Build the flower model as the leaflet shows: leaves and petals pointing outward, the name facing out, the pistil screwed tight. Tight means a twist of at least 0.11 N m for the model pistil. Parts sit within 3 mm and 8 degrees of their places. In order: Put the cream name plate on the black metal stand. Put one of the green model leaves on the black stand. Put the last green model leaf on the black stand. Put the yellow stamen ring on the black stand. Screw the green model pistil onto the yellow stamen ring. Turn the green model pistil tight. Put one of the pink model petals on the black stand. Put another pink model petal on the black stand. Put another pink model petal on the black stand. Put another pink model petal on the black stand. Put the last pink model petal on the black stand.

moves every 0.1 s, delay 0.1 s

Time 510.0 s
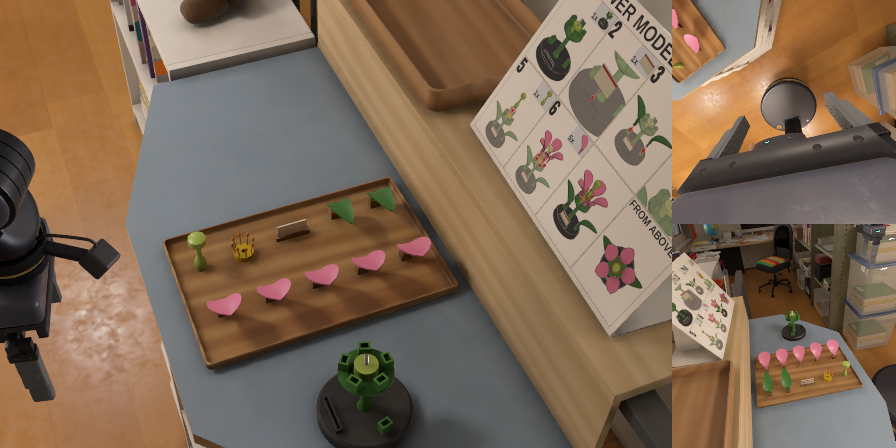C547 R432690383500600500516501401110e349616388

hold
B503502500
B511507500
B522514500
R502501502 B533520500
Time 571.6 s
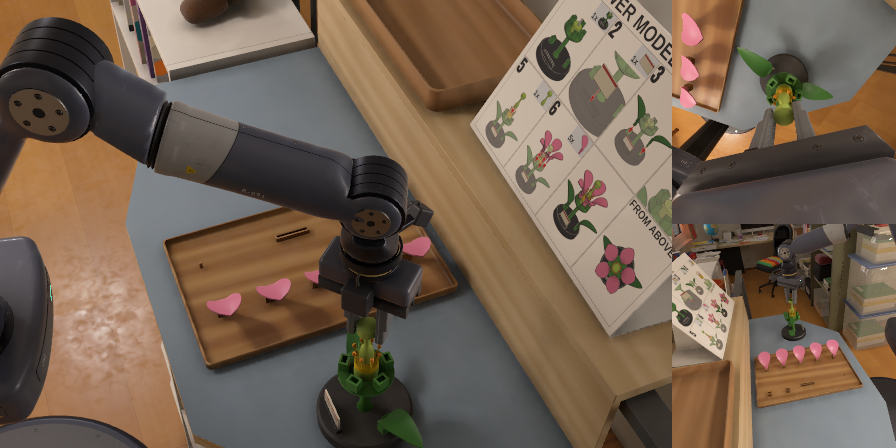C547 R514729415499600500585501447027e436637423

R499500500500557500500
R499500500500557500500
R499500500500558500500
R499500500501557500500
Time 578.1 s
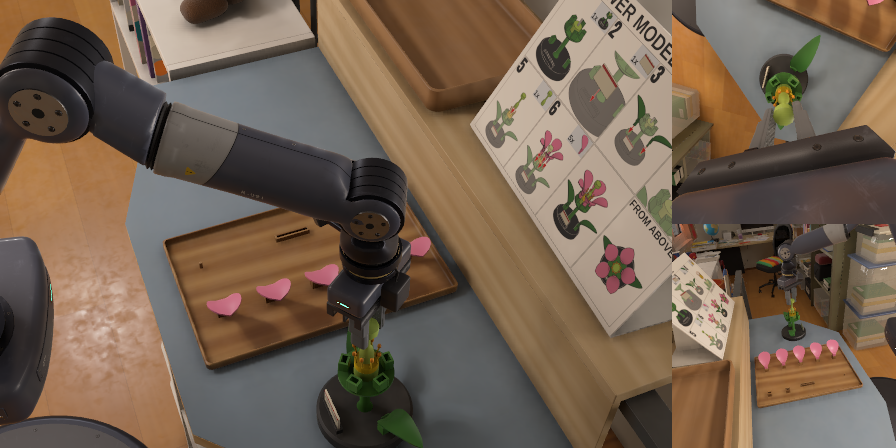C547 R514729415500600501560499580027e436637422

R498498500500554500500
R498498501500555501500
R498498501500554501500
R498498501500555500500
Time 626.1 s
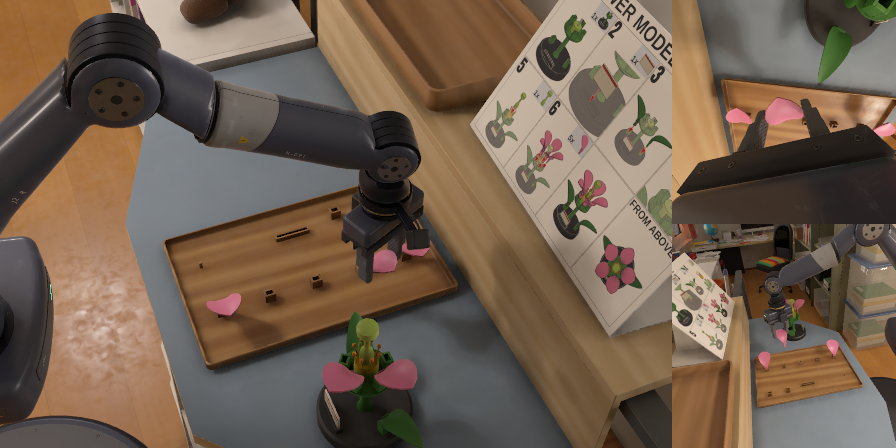C547 R520745455498600504436502423049e446648440

R508475455498453498500
R508476455498452499500
R508478456498456499500
R507482460498468499500
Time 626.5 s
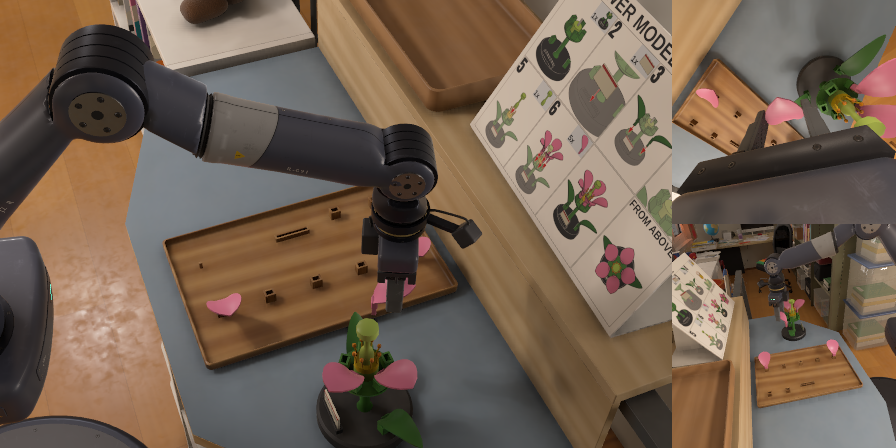C547 R524735435499600502502502400049e445646431

R505487466499480500500
R502497478499490500500
R500506490
R499506497500499500500
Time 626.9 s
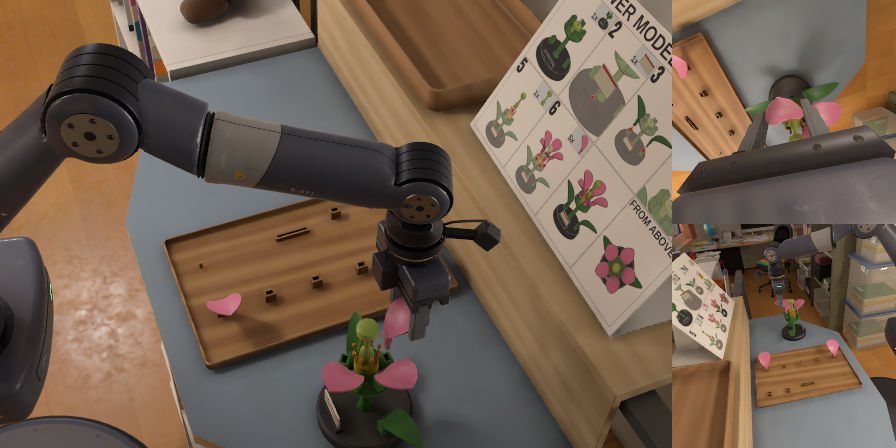C547 R527730421500600500536500407049e446646425

R499502499
hold
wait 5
R498499500
hold
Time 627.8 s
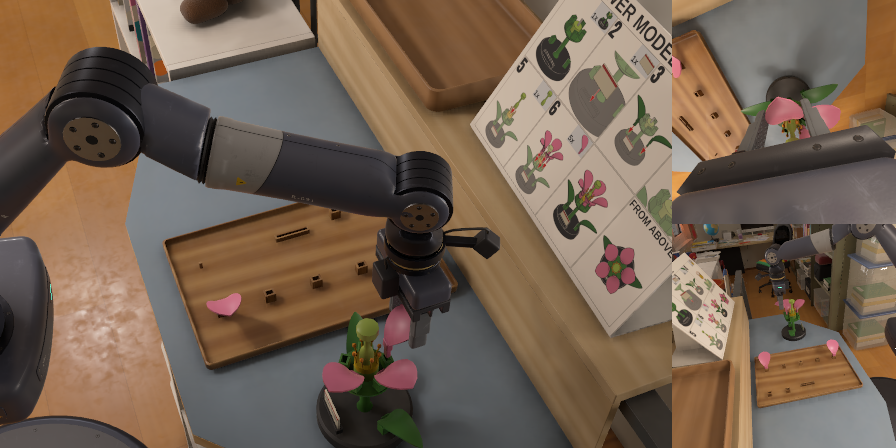C547 R527732420500600500537500407049e446647424

R499499500
hold
R499500500
hold
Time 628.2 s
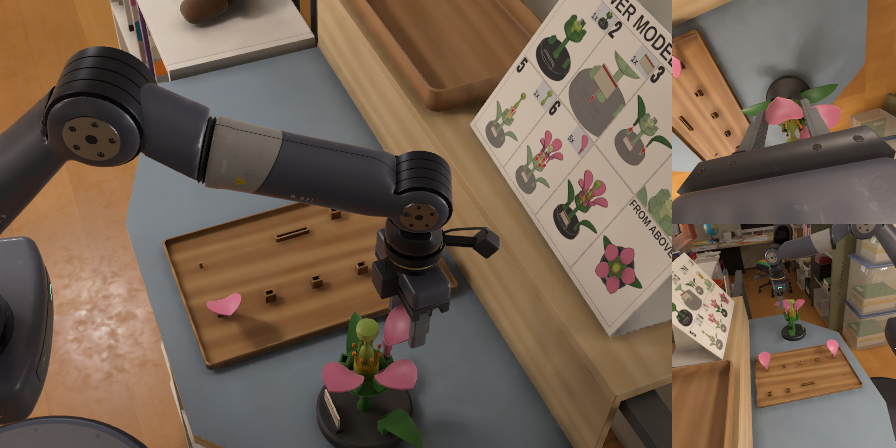C547 R527732420500600500537500407049e446647424

R499501501500500499500
R499502501
R499502500
R499503499
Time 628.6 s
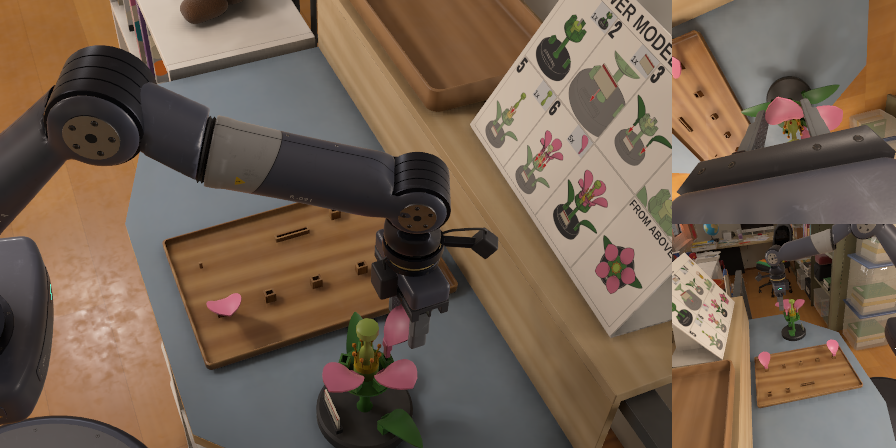C547 R527733421500600500537500407049e446647425

R499504499
R499505500
R499506500
R499507500
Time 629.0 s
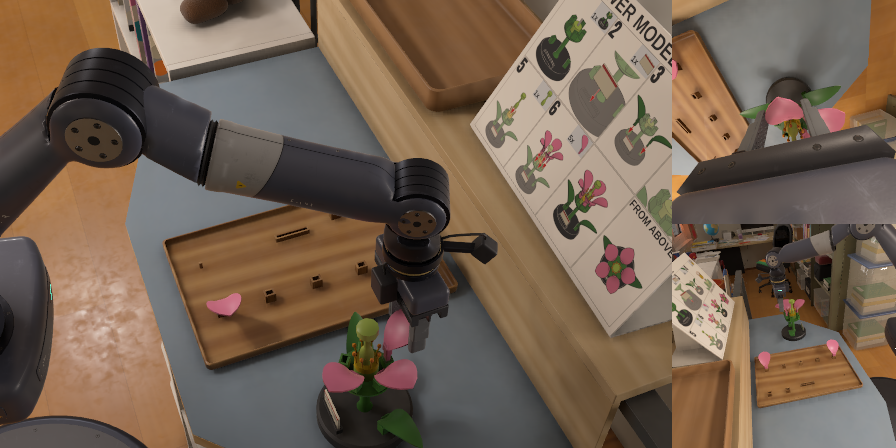C547 R527735420500600500537500407049e446647424

R499506500
R499504500
hold
hold
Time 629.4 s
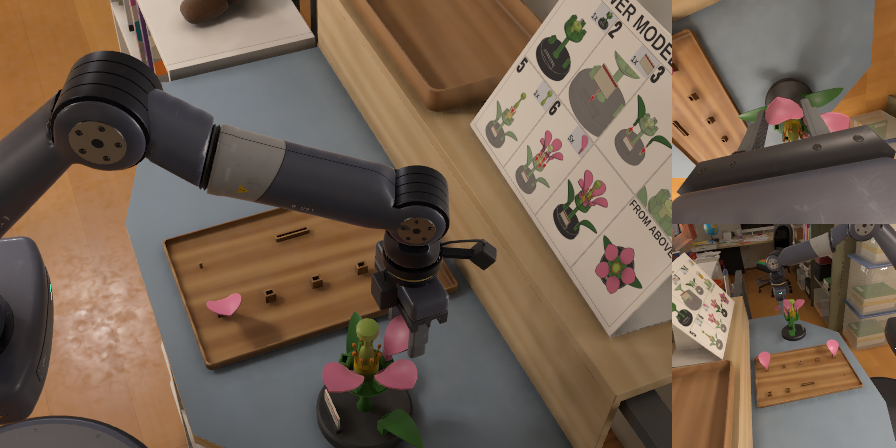C547 R527737420501600500537500407049e447648425

R499500500500501500510
R499500500500501500507
hold
hold
hold
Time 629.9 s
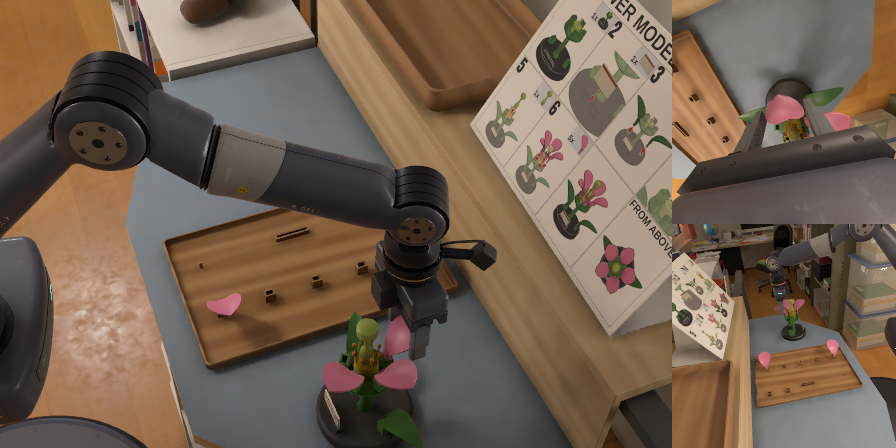C547 R527738421500600500536500407056e447648425

hold
R499492499
R499483499
R498474500500501499500
R496469501501503499500
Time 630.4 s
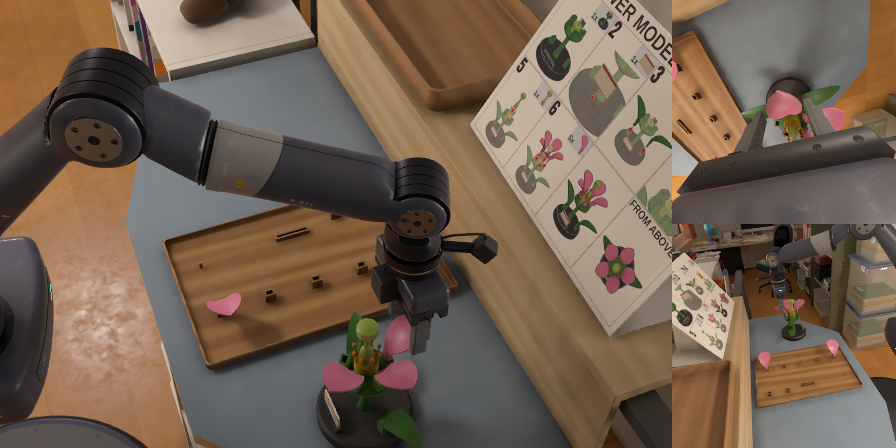C547 R527733420500600500536500407056e446647425

R490467505501508500500
R482469508501513501506
R470482514501520501500
R460497519501527501500
